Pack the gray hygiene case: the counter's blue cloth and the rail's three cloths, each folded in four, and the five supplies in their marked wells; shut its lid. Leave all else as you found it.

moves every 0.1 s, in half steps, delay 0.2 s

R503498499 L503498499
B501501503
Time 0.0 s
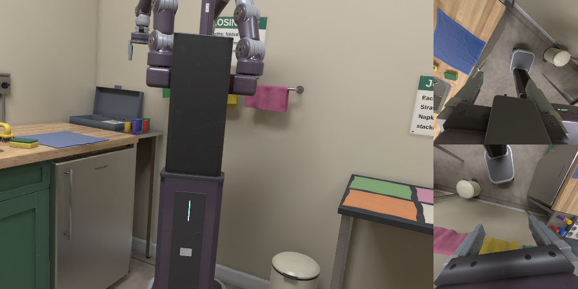C510 R486480712500600500400500501094e520388661 L406482696500600500600500500094e436385648

B503504512
R501500498 L501498498 B505508524
B507512537
B510516548
B512520558
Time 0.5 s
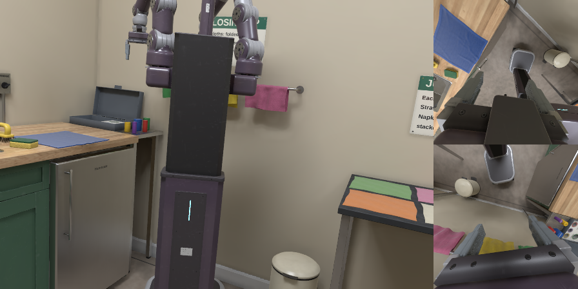C510 R479480713500600500400500495094e515389665 L399482693500600500600500506094e431385647

B514523566
B515525573
B515526577
B515527580
B516527581
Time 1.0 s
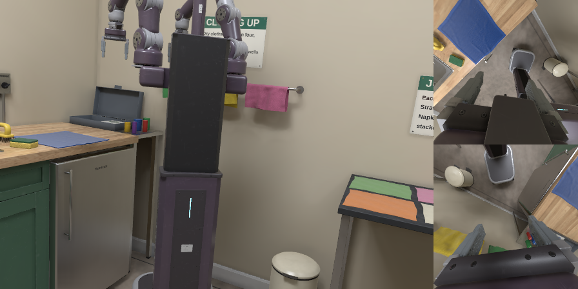C510 R444481715500600500404500471094e492389677 L372482676500600500595500530094e415385639

L503498495 B516527580
B515526576
B514524570
B513521563
B511518554
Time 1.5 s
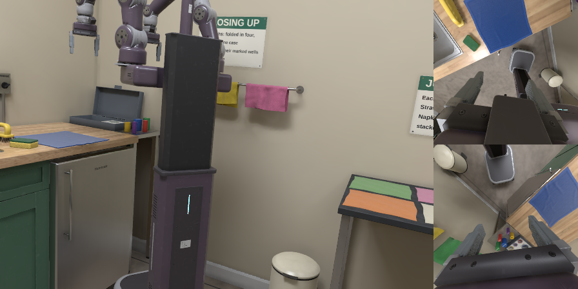C510 R406481705500600500416500445094e463389682 L348482648500600500583500555094e400385625

B509515544
B507511532
B504507520
hold
R506498501
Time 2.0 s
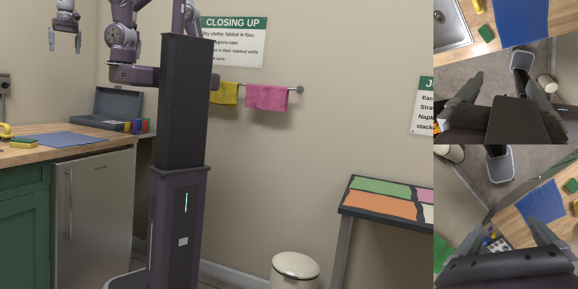C510 R388481696500600500425500434094e447388682 L338482631500600500574500567094e394385616

hold
hold
hold
hold
hold
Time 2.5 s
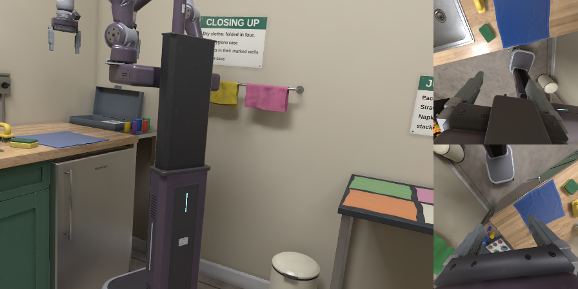C510 R389480696500600500425500434094e447388682 L339482631500600500574500567094e393385616

hold
hold
hold
B502501505
B506504516
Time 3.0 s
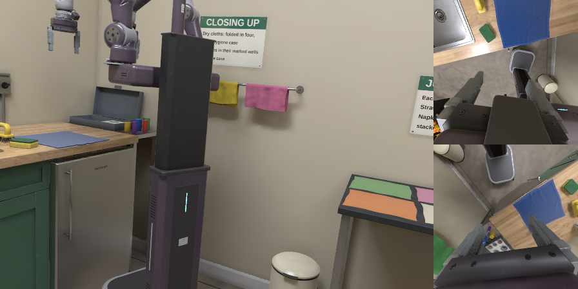C510 R388480696500600500425500434094e447388682 L339482631500600500574500567094e393385616

B512508533
B518513548
B523516560
B526518568
B526519572
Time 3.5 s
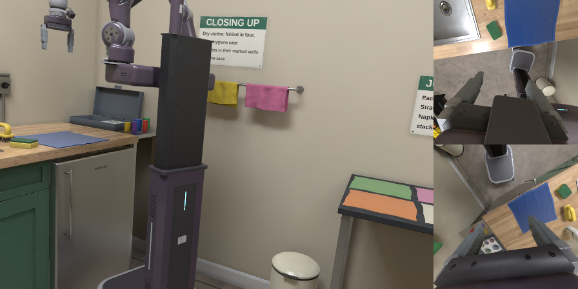C510 R373480690499600500434500425094e433388683 L333482618499600500565500576094e388385610

B526520571
B524518566
B521515557
B516511544
B510507527
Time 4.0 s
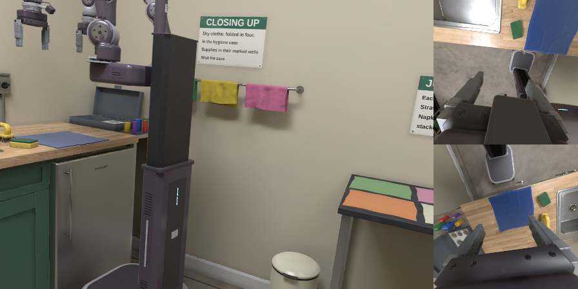C510 R345481671500600500454500411094e405388680 L322482592500600500545500589094e379385598

B504503511
hold
hold
hold
hold
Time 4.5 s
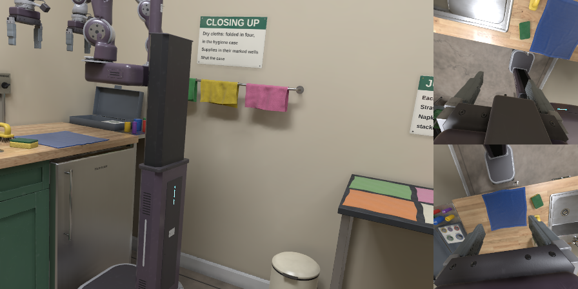C510 R341480668500600500459500409094e400388678 L322482587500600500540500591094e378385596

hold
hold
hold
hold
hold
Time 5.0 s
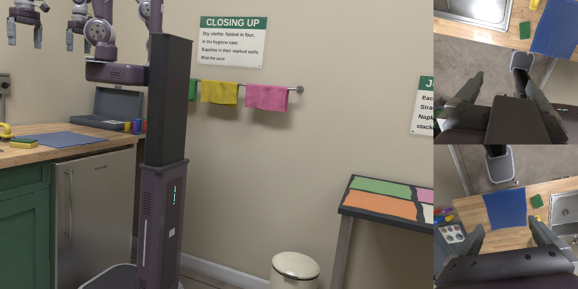C510 R340481667500600500459500409094e400389678 L322482587500600500540500591094e378385596

R504502502 L504502502
R502512501e500514500 L502512501e500514500
R502526501e500528500 L502526501e502528501
R502538501e500540500 L502538501e500540500
R502548501e498544499 L502546501e496542500
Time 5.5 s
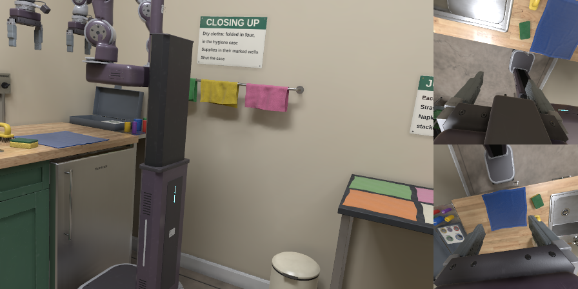C510 R340484667500600500459500409094e400391678 L322485587500600500540500591094e378387596

R504552502e496546498 L504552502e494546499
R504550502e498544499 L504550502e496546500
R502544501e500544500 L504544502e500544500
R504542502e500544500 L504540502e502544501
R504540502e500544500 L504540500e502544501
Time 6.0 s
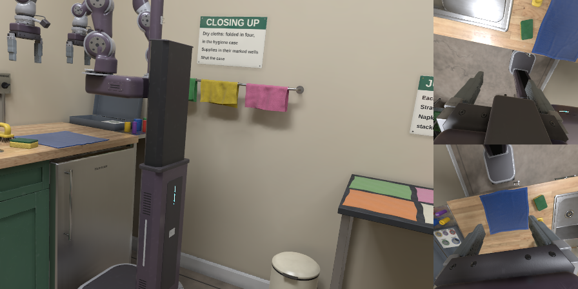C510 R340497667500600500459500409094e399403678 L322498587500600500540500591094e376399595

R504540502e500542500 L503540499e500544500
R503540499e500542500 L502540501e500542500
R503540499e500542500 L502538501e500542500
R502540501e500542500 L502538501e500542500
R504540502e500542500 L502540501e500542500
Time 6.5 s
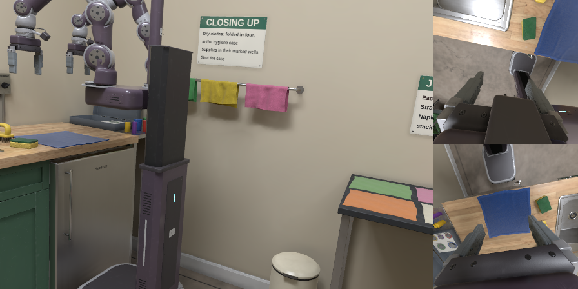C510 R340507667500600500459500409094e399414678 L322509587500600500540500591094e377410595

R504540502e500542500 L504540502e500542500
R502536501e502542501 L504536502e502542501
R502528501e506540501 L504526502e508540502
R502514501e506526501 L502514501e506526501
hold
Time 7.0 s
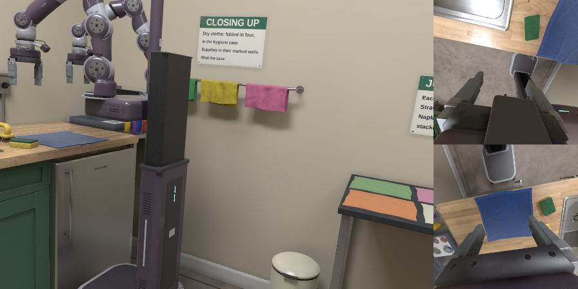C510 R340517667500600500459500409094e400425678 L322519587500600500540500591094e377421596

hold
hold
hold
R504502502 L503500504
R503508508500494500500 L501506512500506500500
R499516515500486500496 L498514521500514500496
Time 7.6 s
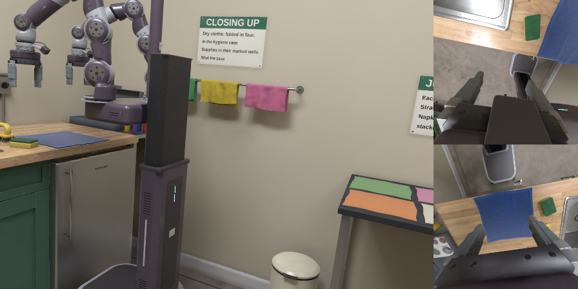C510 R340518667500600500459500409094e400426678 L322520587500600500540500591094e378422596

R496526525500476500500 L493526535500524500500
R492532532500470500500 L488532545500530500497
R493536535500468500500 L487536552500534500500
R493538535500468500495 L487536552502534501497
R493538535499468502500 L487536552502534501500
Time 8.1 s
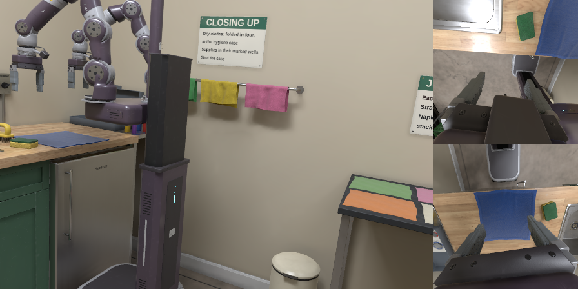C510 R339524673500600500476500403090e395428680 L320526595500600500556500583088e371423597

R493536535501466503497 L488534550502534501500
R494536533502466501500 L488534550502534501500
R494536533502468501500 L489534551501534503495
R494538533500468500500 L487536552501534503500
R493536535500468500495 L487536552502534501497
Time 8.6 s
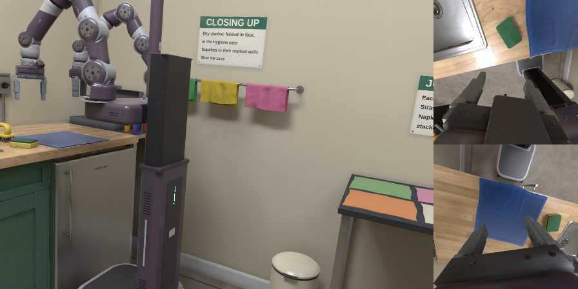C510 R337534681500600500506500400082e389431683 L316535608500600500579500562079e361427602

R493536535500468500500 L488536550500534500500
R493536535501468503497 L488534550500534500500
R494536533501468503500 L488534550502534501500
R494536533502468501500 L488534550502532501495
R494536533500466500500 L488536550502532501500
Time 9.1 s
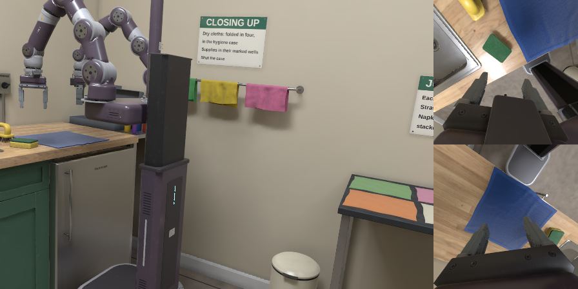C510 R334544690500600500535500406074e381436687 L312545621500600499594500535077e351433610

R494536533500466500495 L488536550502534501500
R492536532502468501500 L488536550502534501500
R494536533502468501500 L488534550502534501495
R494536533499468502500 L486534549502534501500
R494536533499468502495 L486534549502534501497
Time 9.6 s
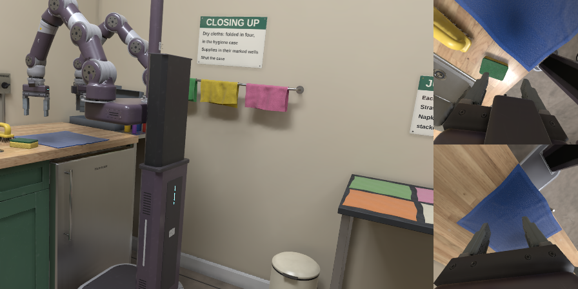C510 R332554699500600500561500421069e374443692 L308555634500600500600500506066e343441619

R491536534502468501500 L487536552502532501500
R494536533502468501497 L487536552502532501500
R492536532502466501500 L486534549502534501500
R492534532502468501500 L488532545501532503496
R495528527500474500500 L491528538501526503500
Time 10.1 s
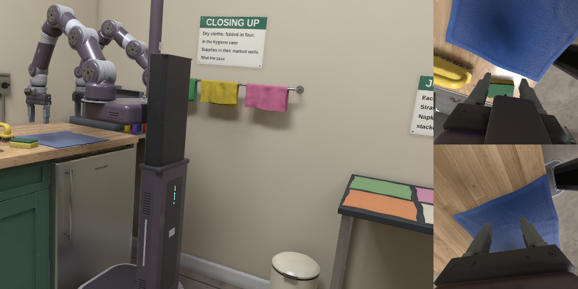C510 R330564708500600500582500442061e368450698 L304565648501600500597499476064e337451629

R497520519500482500500 L494520529500520500500
R500510509 L497508514
R501502503501496503500
L501498498502500501500
hold
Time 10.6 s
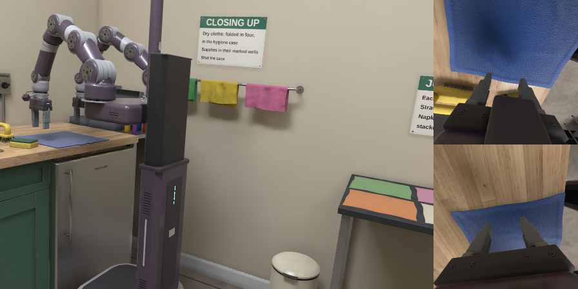C510 R328570713500600500591499458061e366455701 L301570655500600499591499459060e335456633

hold
R501498498
hold
R502496496 L503498499
L504496497
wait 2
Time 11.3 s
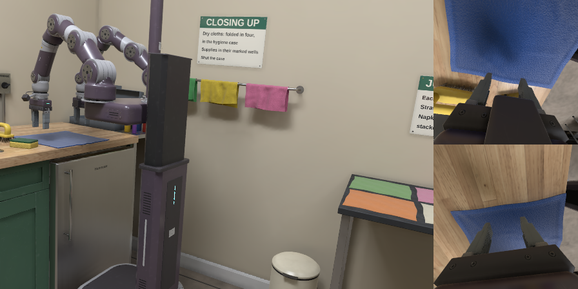C510 R328570713500600500591500458061e366454701 L301570655500600500591500459060e335456633

hold
R503508499 L503508499
R503518499 L503520499
R504530497 L505532498
R504540497 L505538498
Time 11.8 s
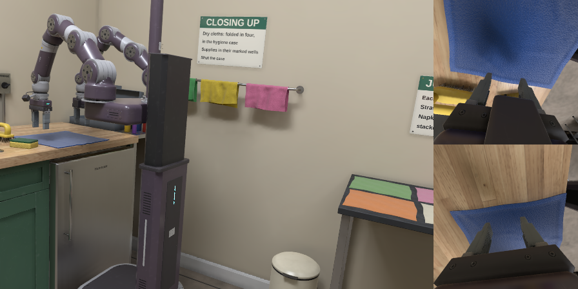C510 R329572713500600500591500458061e365456701 L302572655500600500591500459060e335457633

R505544498 L505544498
R505542498 L504542497
R503534499 L504534497
R503526499 L504524497
L504512497
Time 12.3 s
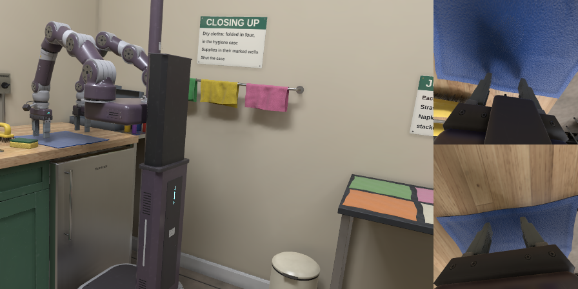C510 R329582713500600500591500458061e361463702 L302583655500600500591500459060e331465636

R503502499
hold
L503498499
hold
R501500498 L502502501
R501504498 L503504499
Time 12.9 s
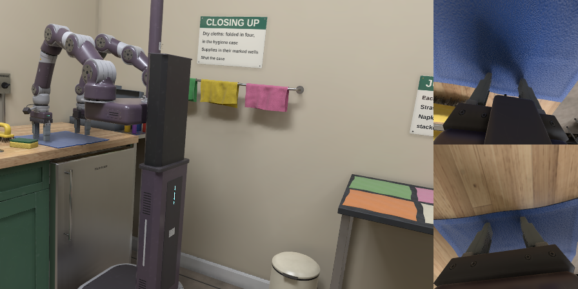C510 R329584713500600500591500458061e360465703 L302584655500600500591500459060e331466636

R503508499 L503506499
R502508501 L501508498
R502506501 L500508500
R501506498 L501506498
hold
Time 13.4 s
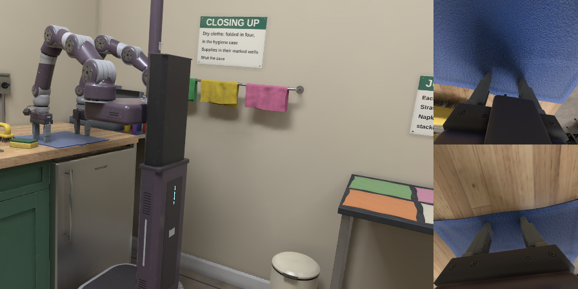C510 R329586713500600500591500458061e360466703 L303586655500600500591500459059e330467636

R501500498500500500497
hold
hold
hold
hold
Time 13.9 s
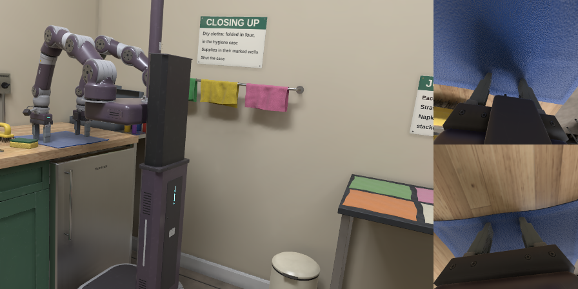C510 R329587713500600500591500458058e360467703 L303586655500600500591500459059e330468636

hold
R501502498
R501502498500500500503
R503502499
hold
R500502500500500500497
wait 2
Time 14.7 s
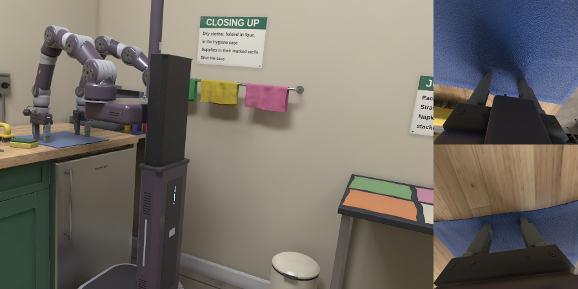C510 R329587713499600500591500458061e359467703 L303586655500600500591500459059e330468636

hold
R503502499
hold
R501502498500500500503
hold
R503502499500500500490 L501504498500500500492
R503502499500500500490
hold
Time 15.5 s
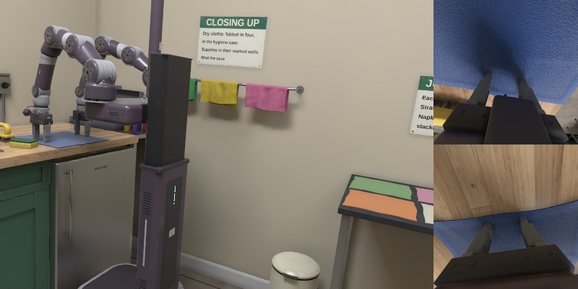C510 R329587713500600500591500458059e359467703 L303586655500600500591500459059e330468636

hold
R500502500500500500493 L503504499500500500493
hold
hold
hold
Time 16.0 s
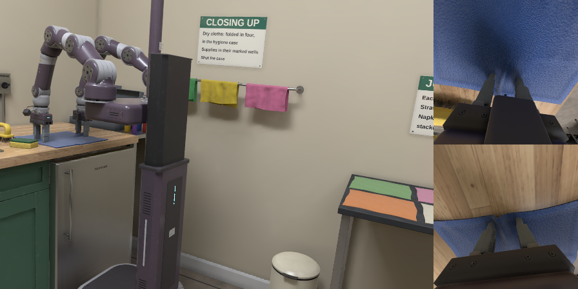C510 R329587713500600500591500458044e359467703 L302586655500600500591500459045e330468636

R503502499500500500493 L503504499500500500492
hold
hold
hold
R503502499500500500492 L501504498500500500492
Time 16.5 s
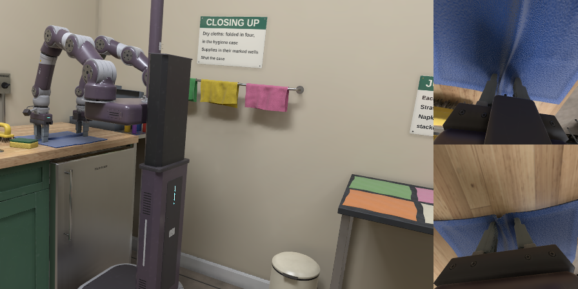C510 R329587713500600500591500458037e359467703 L302586655500600500591500459037e330467636

hold
hold
hold
R500502500500500500493 L503504499500500500492
hold
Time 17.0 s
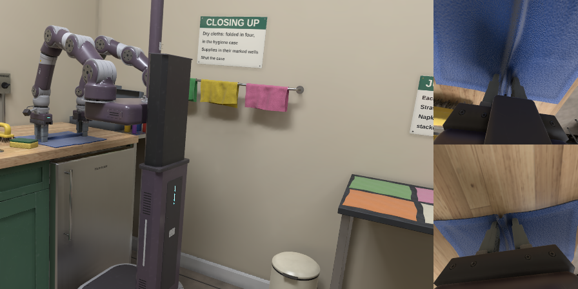C510 R329587713500600500591500458029e359467703 L302586655500600501591500459029e330467636

hold
hold
R503502499500500500492 L503504499498500499493
hold
L501504498500500500500
hold
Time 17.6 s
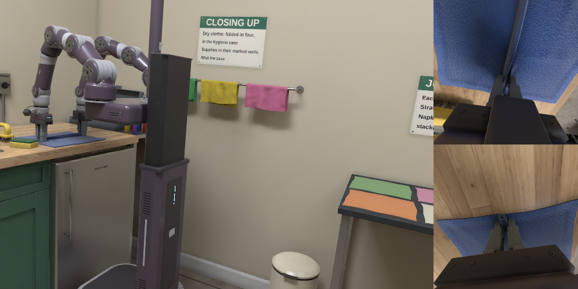C510 R329587713500600500591500458014e359467703 L302586655500600500591500459016e330468637

R503502499500500500494 L503504499500500500492
hold
hold
hold
R500502500500500500495 L501504498500500500495
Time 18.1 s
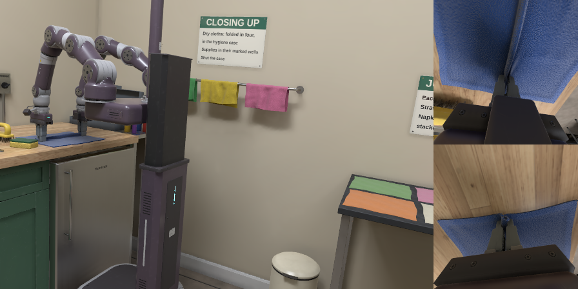C510 R329587713500600500591500458009e359467703 L302586655500600500591500459009e330467637

R500502500500500500495 L501504498500500500495
hold
hold
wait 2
R500488500502500501500 L501490498
R500472500501500503500 L500476500501500503500
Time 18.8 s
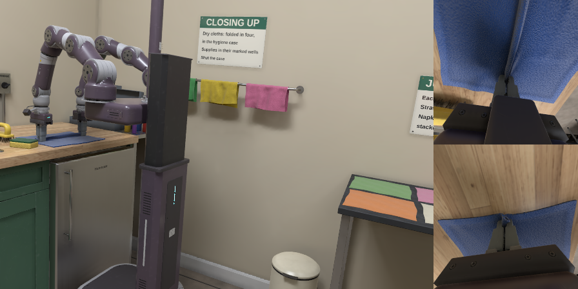C510 R329587713500600500591500458007e359467703 L302586655500600500591500458007e330467636

R497454501502500505500 L497456501502500505500
R494438503503500506500 L495440502502500505500
R493432505505500507500 L491432504503500508500
R488432505506500510500 L488434505504500509500
R483434507506500514500 L482434509508498515500
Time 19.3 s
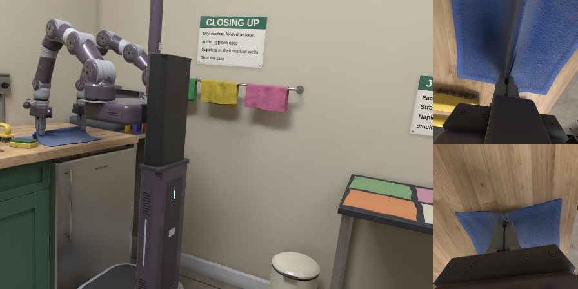C510 R328575713495600502591505458007e365457701 L301575656495600502591505458007e335458634

R477434510508500520500 L477434510510498521500
R472434515509500523500 L471434512510500523500
R470436514511500522500 L468436515510500523500
R465444516511500522500 L464442517511500522500
R459450517510500523500 L460450520511500522500
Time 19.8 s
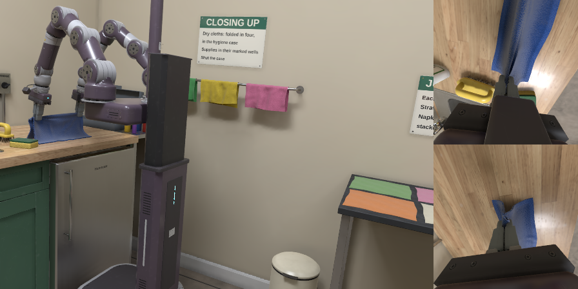C510 R321558716479597509588523459006e373446699 L294558659479597510588524460007e342447629

R452456522510502523500 L452458522510500523500
R447462524510502523500 L447462524510500523500
R453472521509500518500 L452470522510500521500
R465480516506500514500 L465480516508500515500
R482488509504500509500 L480490508504500509500
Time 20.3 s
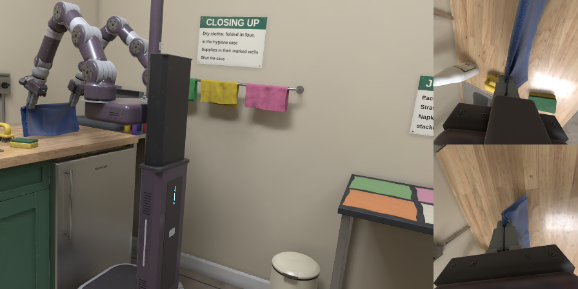C510 R309548722461590518582543462006e376443698 L282547664461590518582543462007e344444628

hold
L501496498
hold
hold
hold
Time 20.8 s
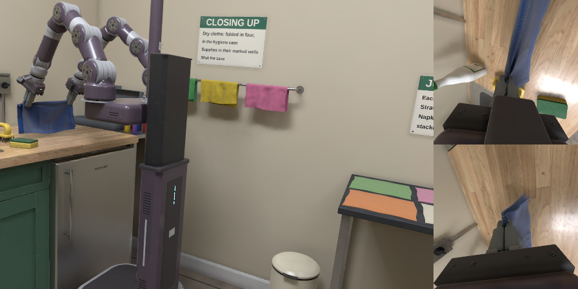C510 R306546723457588519580547463006e376444698 L279546665458588520580547463007e344445628

R502500501
hold
L503498499501498503500
hold
hold
